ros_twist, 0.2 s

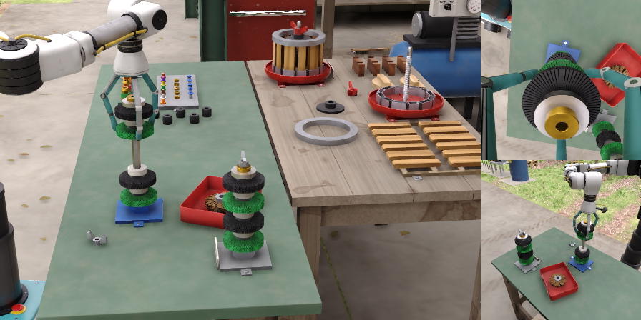R 489 -130 236, 0 0 -100, 99 -14 0, 85, tips 0 -48 199, 42 25 199, -42 25 199. Base. Camera 889 -1899 947, -7 91 -41, 100 8 0

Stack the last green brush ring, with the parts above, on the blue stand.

twist: {linear: {x: 0.001, y: -0.001, z: -0.092}, angular: {x: 0.00, y: 0.00, z: 0.00}}
gripper: {position: 0.070}
thumb: {thumb_x: 0.000, thumb_y: 0.000, thumb_z: 0.000}
index: {index_x: 0.000, index_y: 0.000, index_z: 0.000}
middle: {middle_x: 0.000, middle_y: 0.000, middle_z: 0.000}
cmd_vel: {linear: {x: 0.000, y: 0.000}, angular: {z: 0.00}}
